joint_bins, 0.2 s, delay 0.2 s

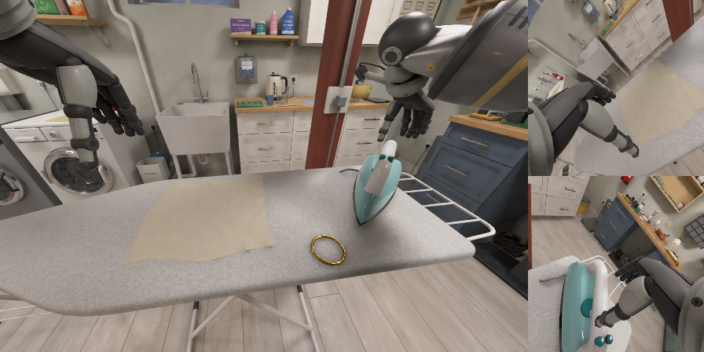R joints 150 55 -93 90 -115 115 -82, 722 -386 1057, 0 0 -100, 26 -97 0, 75, tips 13 -4 104, 18 83 105, 3 83 105, -10 84 102, -23 83 89. L joints 156 50 -73 125 91 -101 75, 582 136 1122, 0 0 -100, -100 0 0, 81, tips 13 10 103, 18 -89 104, 3 -90 105, -11 -90 102, -24 -88 86. Torso joints 98. Camera 355 -13 1200, 84 -12 -53, -14 -99 0

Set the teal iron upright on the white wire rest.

142 117 100 116 148 127 153 235 128 128 128 128 128 128 128 128 128 128 128 128 128 128 128 128 128 128 128 128 128 128 255 128 128 128 128 128 128 128 128 128 128 128 128 128 128 128 128
